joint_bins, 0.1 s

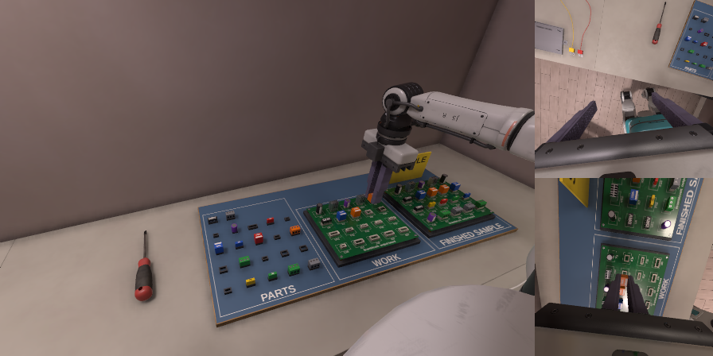R joints 85 93 -87 82 -90 88 -77, 344 -632 95, 1 -1 -100, -91 41 -1, 15. L joints 150 30 -110 97 141 -98 61, 350 130 396, 0 0 -100, 0 -100 0, 128. Torso joints 356. Base. Head -42 34. Camera 135 -60 524, 61 -56 -57, -68 -74 0

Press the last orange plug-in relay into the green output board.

124 128 125 128 129 121 128 0 128 128 128 128 128 128 128 255 128 128 128 128 128 128
